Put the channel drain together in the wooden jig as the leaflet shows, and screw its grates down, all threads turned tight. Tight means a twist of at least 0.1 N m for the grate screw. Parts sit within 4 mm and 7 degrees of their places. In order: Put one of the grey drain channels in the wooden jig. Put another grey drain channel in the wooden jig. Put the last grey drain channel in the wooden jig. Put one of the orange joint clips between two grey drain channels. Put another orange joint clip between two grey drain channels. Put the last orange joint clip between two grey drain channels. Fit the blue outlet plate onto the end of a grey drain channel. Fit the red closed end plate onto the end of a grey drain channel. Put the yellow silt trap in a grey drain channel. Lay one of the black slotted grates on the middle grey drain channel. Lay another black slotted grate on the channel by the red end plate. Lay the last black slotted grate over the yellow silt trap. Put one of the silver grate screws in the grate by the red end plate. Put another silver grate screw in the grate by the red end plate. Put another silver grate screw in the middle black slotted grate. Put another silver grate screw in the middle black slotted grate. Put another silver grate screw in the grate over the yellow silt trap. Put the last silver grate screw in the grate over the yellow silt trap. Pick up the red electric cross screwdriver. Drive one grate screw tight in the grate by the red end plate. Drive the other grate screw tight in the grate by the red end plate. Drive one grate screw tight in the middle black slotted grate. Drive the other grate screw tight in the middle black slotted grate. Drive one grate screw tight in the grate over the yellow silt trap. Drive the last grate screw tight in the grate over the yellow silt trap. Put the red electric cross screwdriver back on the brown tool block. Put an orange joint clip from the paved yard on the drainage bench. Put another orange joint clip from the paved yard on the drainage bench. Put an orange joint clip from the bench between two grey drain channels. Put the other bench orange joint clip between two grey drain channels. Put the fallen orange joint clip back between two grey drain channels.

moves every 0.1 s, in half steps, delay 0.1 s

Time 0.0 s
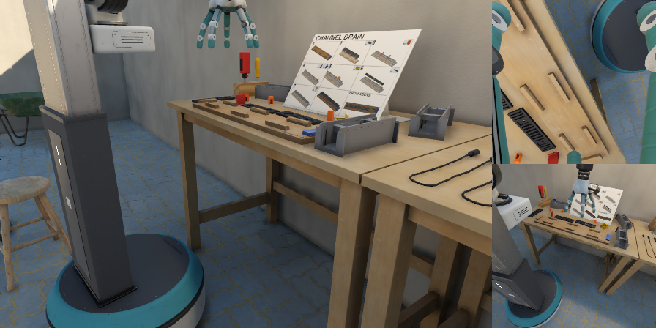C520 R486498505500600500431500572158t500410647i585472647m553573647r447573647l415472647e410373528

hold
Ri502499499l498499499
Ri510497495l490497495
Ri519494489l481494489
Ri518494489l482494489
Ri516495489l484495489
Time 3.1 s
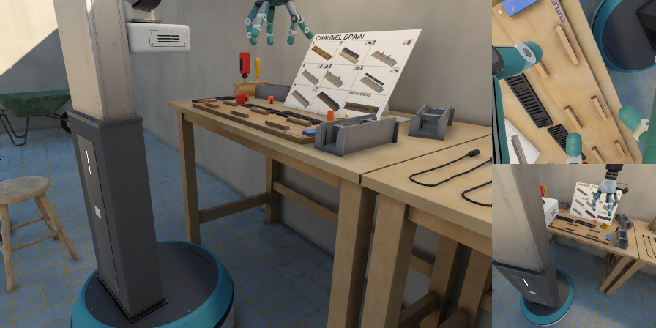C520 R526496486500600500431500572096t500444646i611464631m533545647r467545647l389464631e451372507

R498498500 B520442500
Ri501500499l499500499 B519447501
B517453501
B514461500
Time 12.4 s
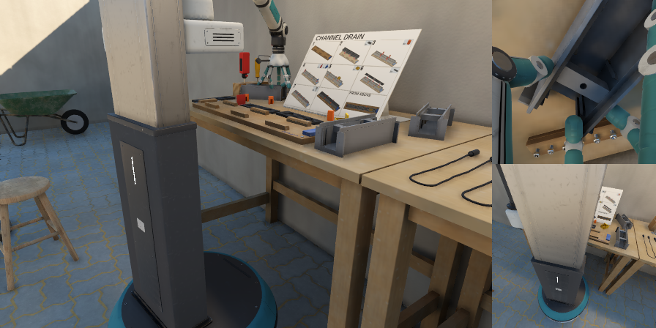C520 R535546663500600500571500571057t500457646i597469642m523536646r485520641l400467640e497441577

R500492498t500500499m500500499r500500499
R499490496t500500499m501500500r499501500
R499484496t500496500m503503500r497504501
R497478497500498500500t500491500i509497493m507507500r490513503l495498496
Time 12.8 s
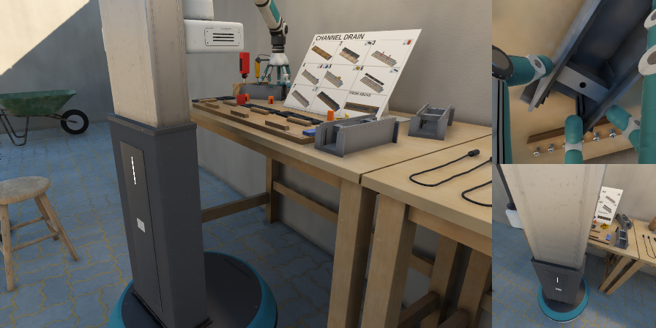C520 R535544663500600500571500571059t500456645i597469642m524537646r485520641l400468640e496440577

R492472500500494500500t500488501i507498495m509509500r486520505l492497494
R483468504500488500500t500489501i512496490r486520505l493498495
R470464512500480500500t500494501i510497492r490515503
R457462517500472500500t500499500m502501500l492498493
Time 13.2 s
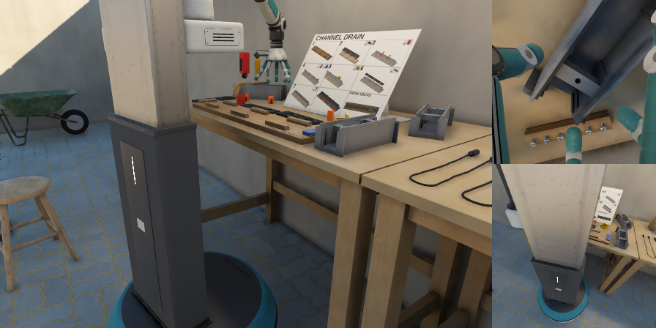C520 R531537665500600500564500577092t500443647i604466637m532545646r470541646l394466636e494436577

R448466522500468500500i505498496r497504500l495498495
R448472522500466500500t500501500i504499497l494498495
R455478518500470500500i504499497
R469484510500480500500i504499496
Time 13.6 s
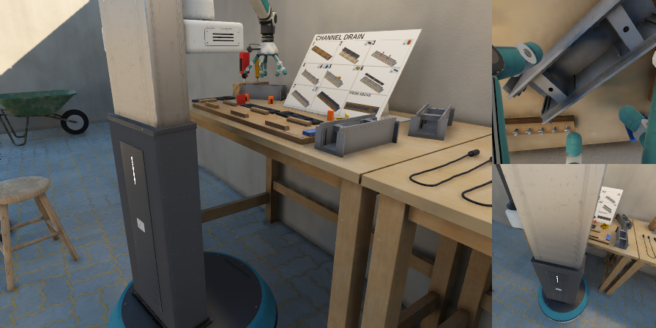C520 R520532670500600500543500590095t500444647i608465633m533545646r467545647l388464630e489434578

R483490504500490500500i504498496
R494494500500496500500
hold
Ri501500499
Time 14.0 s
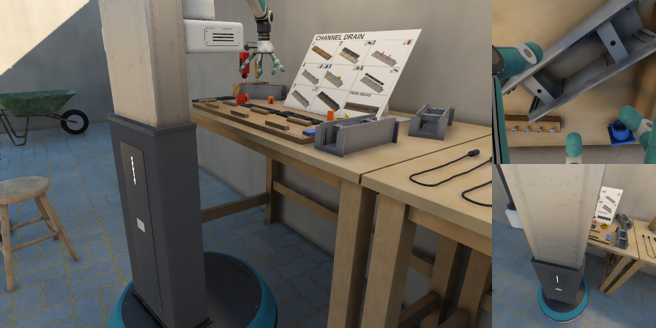C520 R518531671500600500539500592095t500444647i612463630m533545646r467545646l387463629e488435579

hold
R500508498
R501528498
R501544496
R501550496
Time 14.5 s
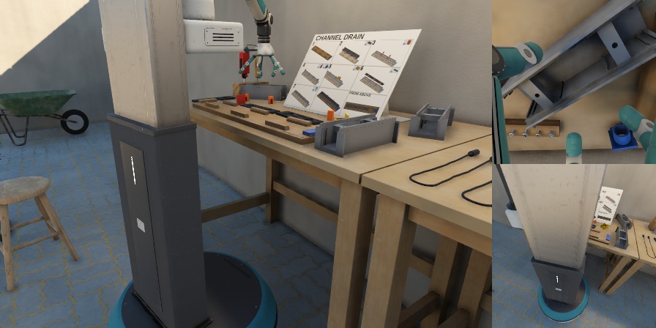C520 R518537671500600500539500592095t500444647i613463629m533545646r467545646l387463629e488438580

R499546496
R499538496
R499526496
hold
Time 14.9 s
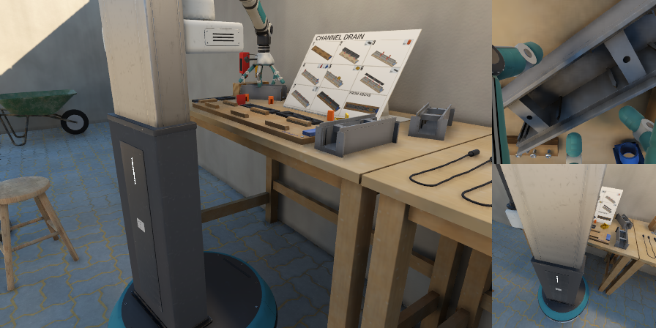C520 R518546671500600500539500592095t500444647i613463629m533545646r467545646l387463629e488444581

hold
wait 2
Rt500503500m498498500r502497500
Rt500507500m496495500r504495500
Rt500510500m494492500r506492500
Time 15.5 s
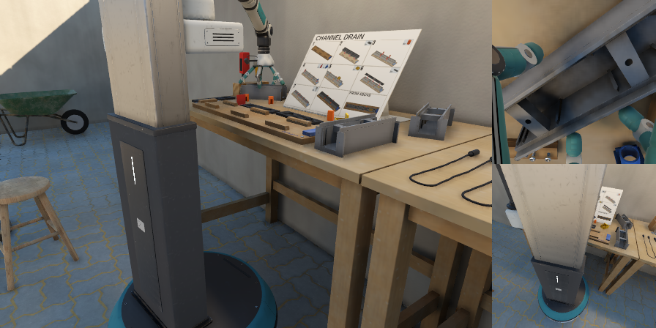C520 R518546671500600500539500592090t500447647i613463629m531543646r469543647l387463629e488444581

Rt500511500m493491500r506491500
Rt500504500m498497500r502497500
Rt500505499i499500501m498497500r503496499l502501501
Rt500512496i495502505m494492498r507491497l504502504
Rt500521493i494502505m489485495r511485495l506502505
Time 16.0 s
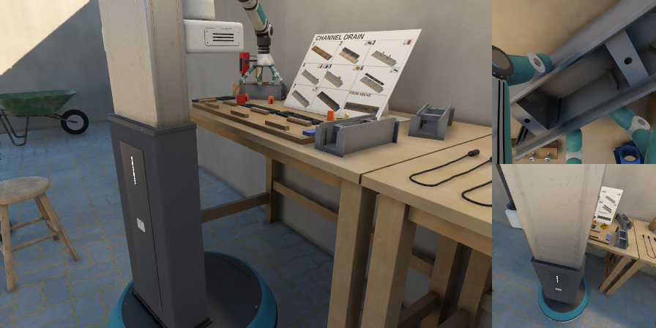C520 R518546671500600500539500592074t500456646i612464630m527537646r473537646l389464630e488444581

Rt500521492i494502505m489485494r511484494l506502505
Rt500523492i494502505m489483494r512482494l506502505
Ri494502505m489482494l506502505
Rm490482494r511482494l506502505
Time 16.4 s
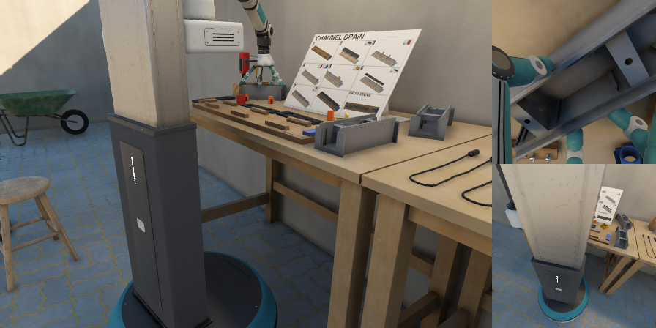C520 R518546671500600500539500592070t500458646i607465634m525536646r475536646l394466635e488444581

Ri494502505l506502505
hold
hold
R499496496
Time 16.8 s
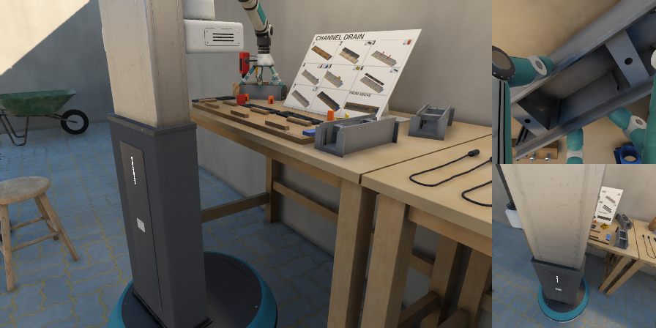C520 R518546671500600499539500592070t500458646i606466636m525536646r475536646l395466636e488444581

R501492496
R501486498i494502504r510481494
R500478498
R499464496
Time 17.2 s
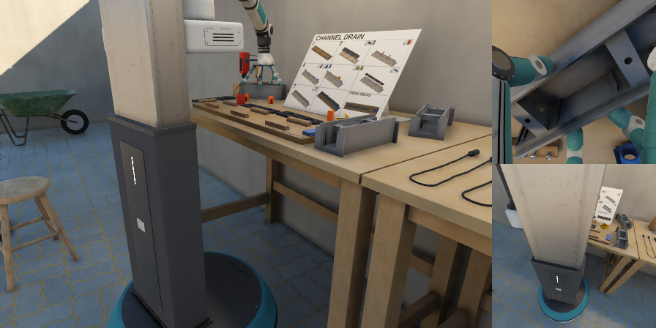C520 R518544671500600500539500592070t500457646i603466637m525535646r475535646l396466637e488443581

R499446496m491483495r509482494
R501428498
R500416498
R499412496t500522492m492483495r508483495
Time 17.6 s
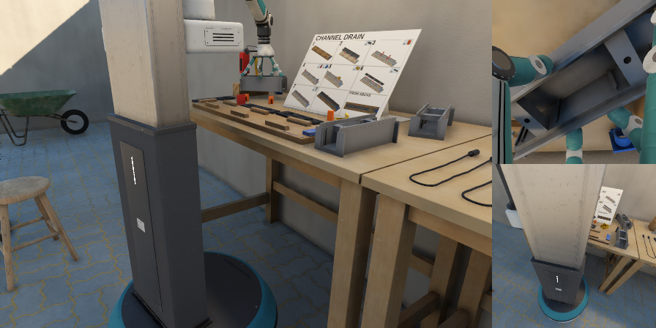C520 R518530671500600500539500592070t500457646i602467638m525535646r475535646l395466637e488434579

R499412496
R500418494m493484495
R499426490t500521493r507483495
R494434477r507484495
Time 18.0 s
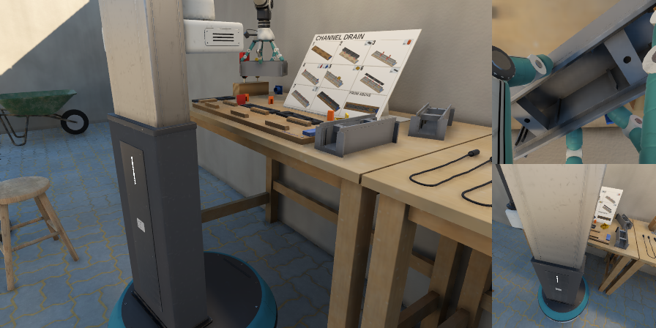C520 R518513670500600500539500592070t500457646i601467639m525535646r475535646l395466637e487425576

R487440458500502502500
R477450436500506502500
R469464419500510500500t500521493m493486495r506485495
R460482409500514500500
